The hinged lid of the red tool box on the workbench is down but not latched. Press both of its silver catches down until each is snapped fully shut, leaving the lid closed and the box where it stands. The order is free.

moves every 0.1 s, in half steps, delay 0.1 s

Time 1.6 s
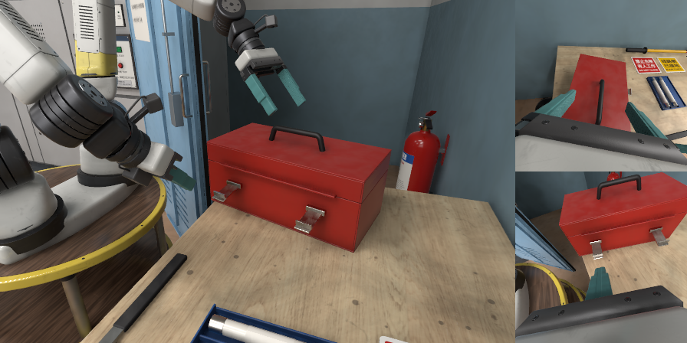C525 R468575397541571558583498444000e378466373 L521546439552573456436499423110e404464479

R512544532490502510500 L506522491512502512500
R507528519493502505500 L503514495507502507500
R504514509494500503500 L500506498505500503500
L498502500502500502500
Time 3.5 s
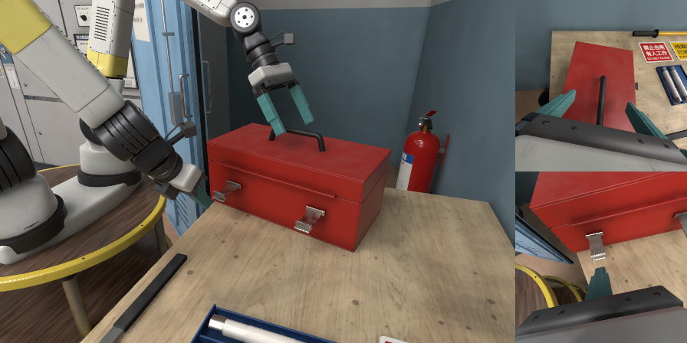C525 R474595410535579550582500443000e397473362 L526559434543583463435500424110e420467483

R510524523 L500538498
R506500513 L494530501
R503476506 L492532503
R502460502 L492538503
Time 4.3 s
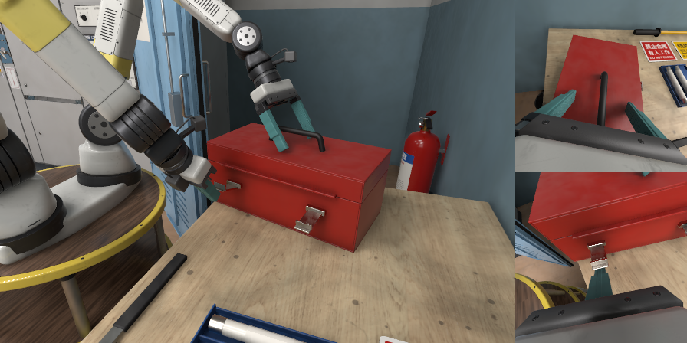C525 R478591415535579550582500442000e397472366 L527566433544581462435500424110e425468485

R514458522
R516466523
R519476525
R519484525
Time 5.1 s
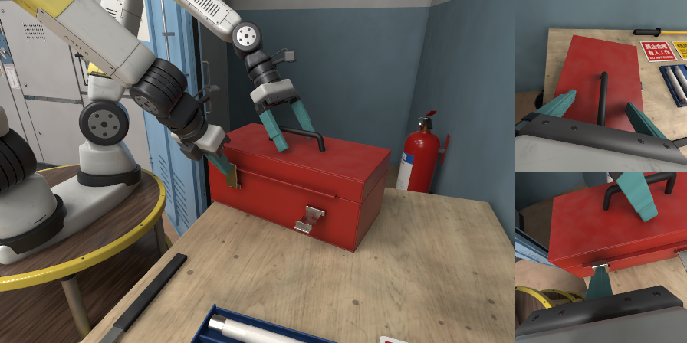C525 R485580424535579549582500442000e396469373 L527566433544581462435500424110e425468485

hold
L492538499
hold
hold
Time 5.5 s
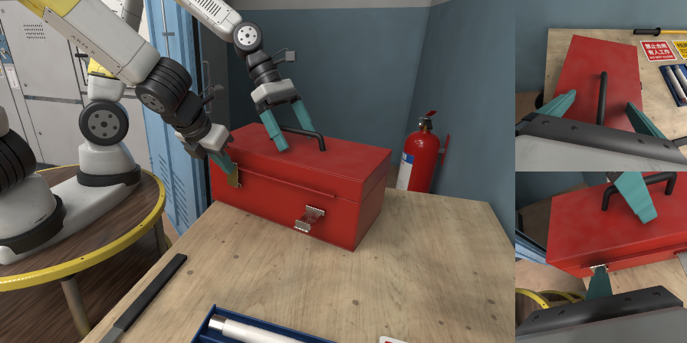C525 R486580425535580549582500442000e397469374 L528566433544581461434500425110e425469485

R504498501
R496500478501500496500
R492506445501502496500
R497510417501504494500
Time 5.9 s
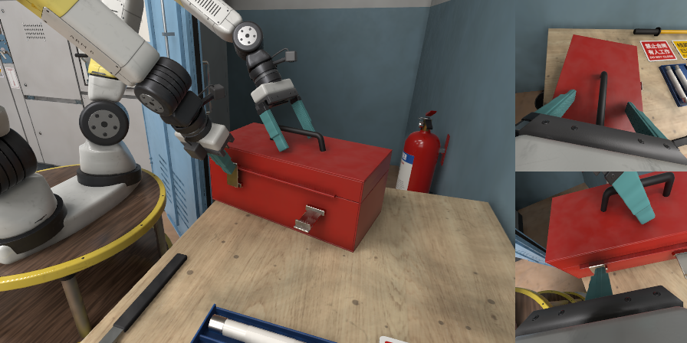C525 R486580423536580549582499442000e396469373 L528566433544581462434500425110e425469485

R511514411499504494500 L492538501
R525520412497504496500
R538524418497504496500
R547526423497504494500
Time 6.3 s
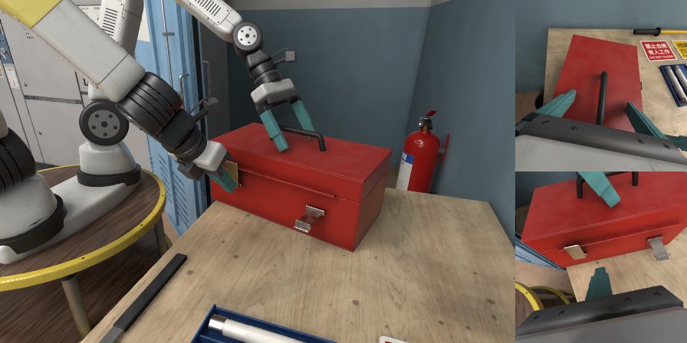C525 R489583404540578547580496440000e396471367 L528566433544581461434500425110e425469485

R556528429497506494500
R564532438497506494500 L492538499
R568536449497504494500
R572538459497504494500
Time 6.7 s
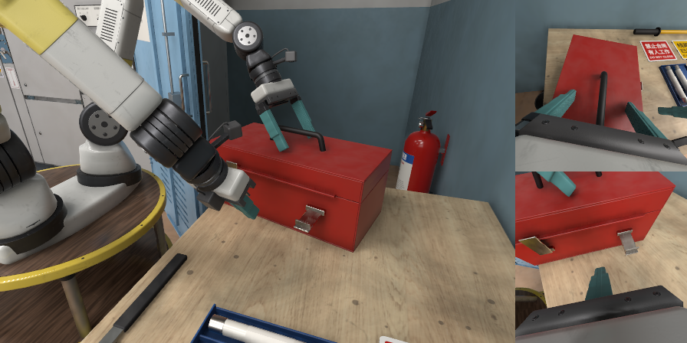C525 R502590389545578545577492437000e406478358 L528566433544581462434500425110e425468485

R570536473497506494500
R562534485497504494500
R550530497
R538524507500502498500
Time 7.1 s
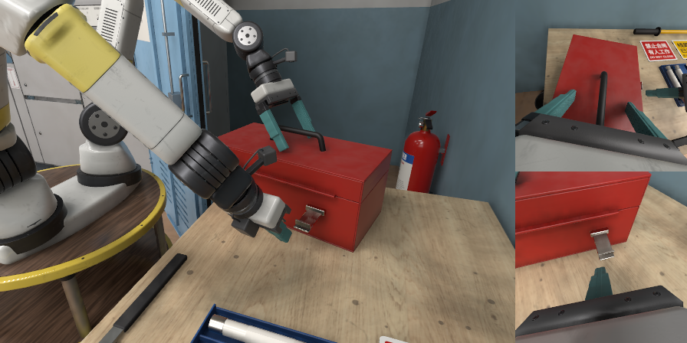C525 R516597382548577542575489435000e419487353 L528566433544581462434500425110e425468485

R522504510500502498500
R509478506
R500458502
R498452502
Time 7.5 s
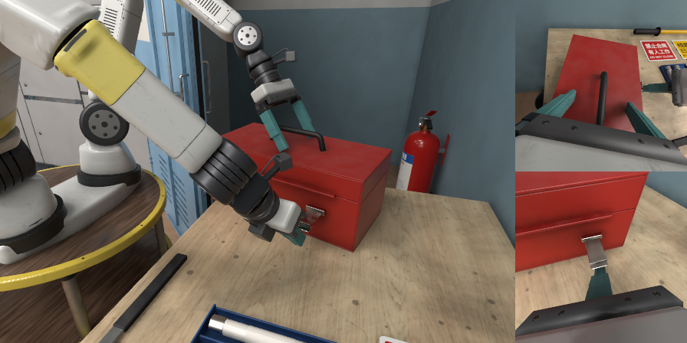C525 R523600383549576542575487435000e423490354 L528566433544581462434500425110e425468485

R503450508
R506448513e485480519
R509450517
R514458520
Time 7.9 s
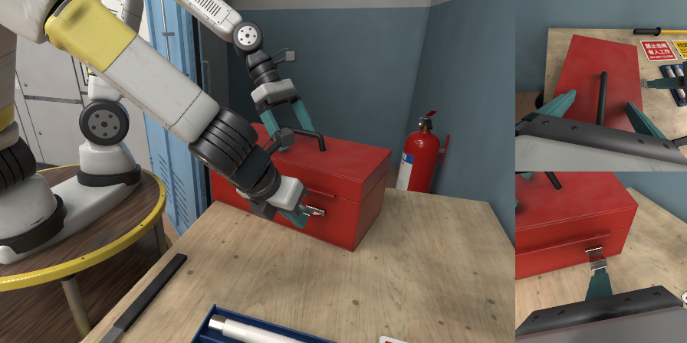C525 R524588385549576542575487435000e419485358 L528566433544581462434500425110e425468485

R517466525
R517474525
R516484523
R516490523
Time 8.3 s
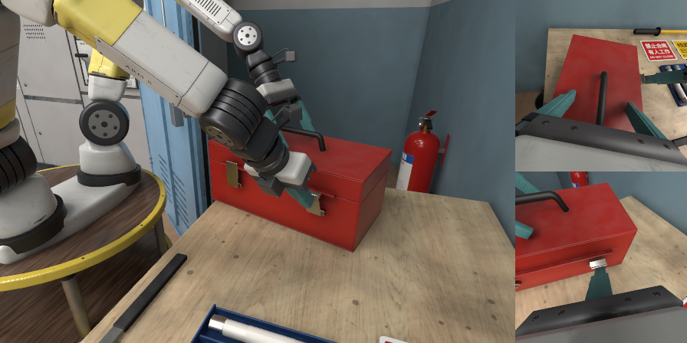C525 R528581389549576542575487435000e419482363 L528566433544581462434500425110e425468485

R513496526
R511498527
R511496528
hold
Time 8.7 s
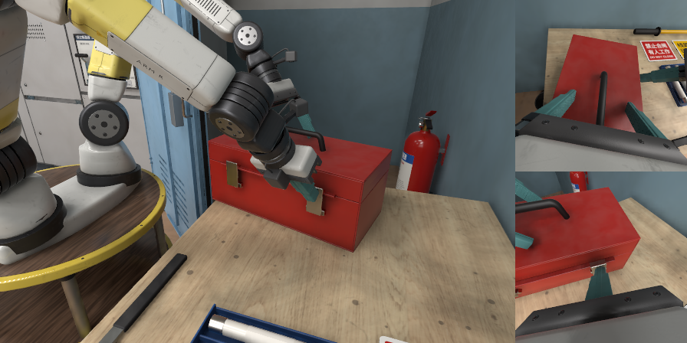C525 R530580392549577541574487434000e421483366 L528566433544581462434500425110e425469485

R508498523 L491538497
hold
R508498523504498497540
R496494511504498497540 L489528498
R478490492502498498540 L489512498
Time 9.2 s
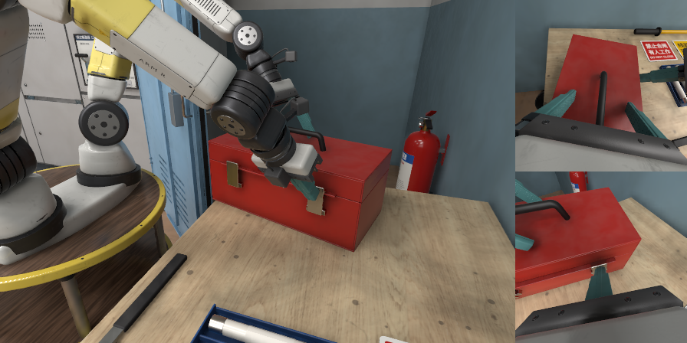C525 R530580393549577540574487434000e421482367 L528566433544581462434500425110e425469485

R456482469502500498540 L486484502
R435468455502500500540 L481450509
R425456456500500500540 L478424514
R426452462500500500540 L475422519
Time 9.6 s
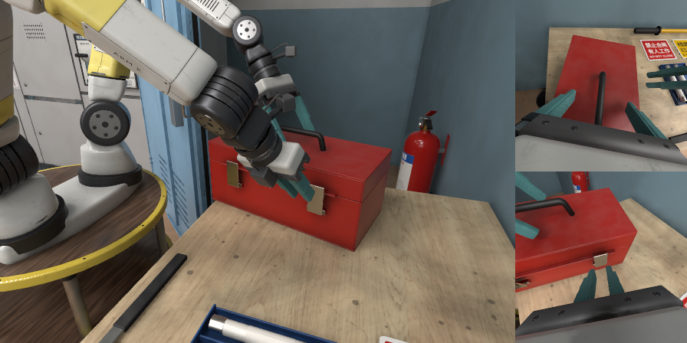C525 R522576388550576542575487435034e413478364 L526562434543582463434500424110e420467483

R431450468500500500540 L474426523
R432448469500500502537 L470430528
R437452475 L470438528
R446456481500498500500 L472448523
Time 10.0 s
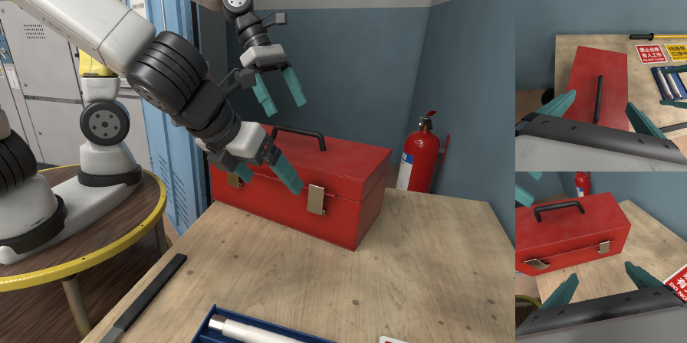C525 R509566381550576541574487434103e396471367 L521547438543582463435500424110e407464480

R459466487 L477462518
R472478493 L484476513e484498489
R485488497 L491488508
hold
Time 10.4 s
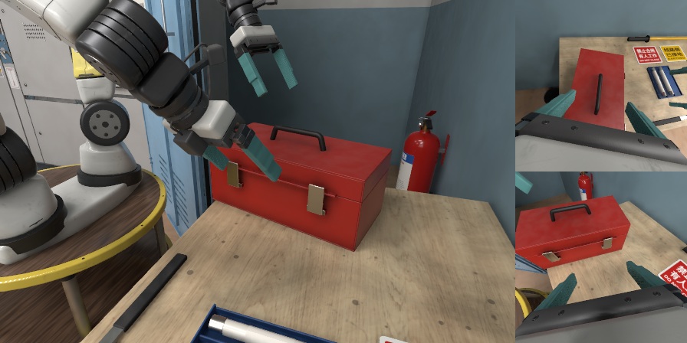C525 R498558376550576542575487435110e387468370 L516537443543582463435500424110e400464477

L496498501
hold
hold
hold
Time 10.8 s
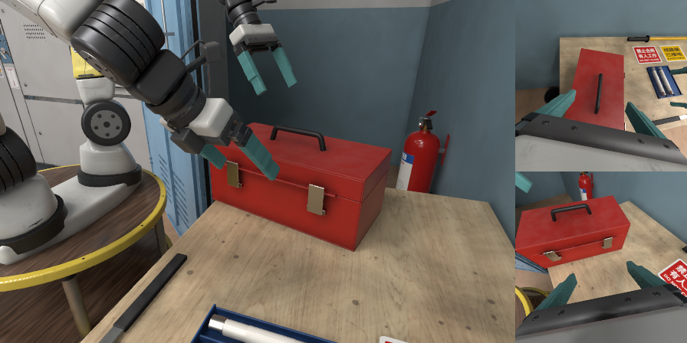C525 R497557376549576542575487435110e387468370 L515536443543583463435500424110e399464476

hold
hold
hold
hold
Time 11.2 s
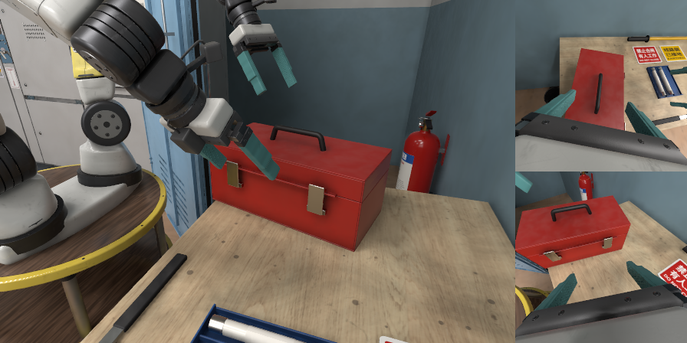C525 R497557376549576542575487435110e387468370 L515536443543583463435500424110e399464476

done
